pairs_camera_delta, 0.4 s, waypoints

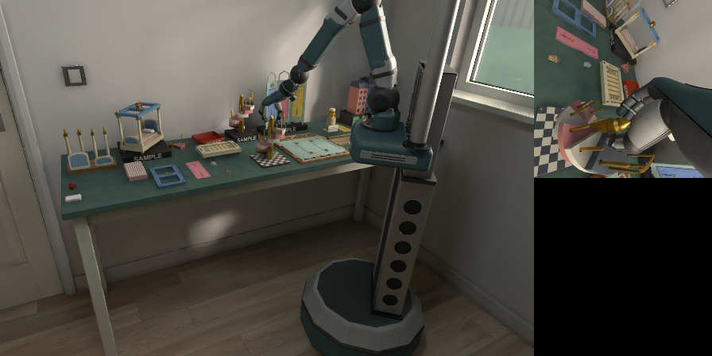R 19 -254 1593, 2 79 62, -97 -13 20, 33, tips 15 23 124, 21 71 125, 4 71 125. Base. Camera 1479, 3 -89 -45

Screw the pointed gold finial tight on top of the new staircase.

position x=+0 y=+0 z=+0 rotation rx=+0.0 ry=+0.0 rz=-0.3 grip=-9 thumb thumb_x=+0 thumb_y=+5 thumb_z=+0 index index_x=+0 index_y=-4 index_z=+0 middle middle_x=+0 middle_y=-4 middle_z=+0
